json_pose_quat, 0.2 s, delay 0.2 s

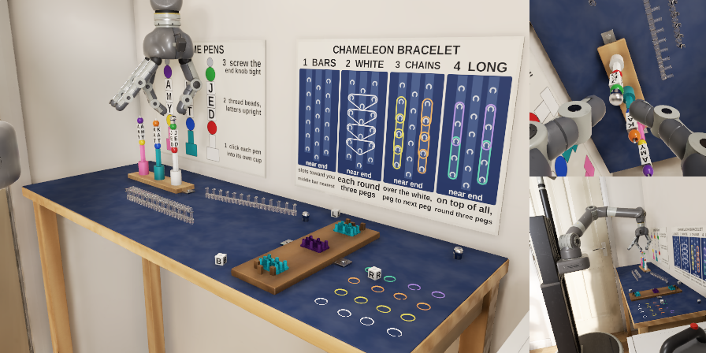R 629 131 203, 0 0 -100, -87 49 0, 22, tips 0 -24 176, 30 122 160, 0 21 178, -30 123 158. Base. Camera -156 -706 336, 78 57 -26, 59 -81 0
{"arm": {"position": [0.629, 0.131, 0.203], "rotation": [0.001, -0.503, 0.864, 0.002], "gripper": 0.022, "thumb": [0.000, -0.024, 0.176], "index": [0.030, 0.122, 0.160], "middle": [0.000, 0.021, 0.178], "ring": [-0.030, 0.123, 0.158]}, "base": [0.000, 0.000, 0.000]}

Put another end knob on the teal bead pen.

{"arm": {"position": [0.629, 0.130, 0.204], "index": [0.030, 0.126, 0.156], "ring": [-0.030, 0.125, 0.157]}}
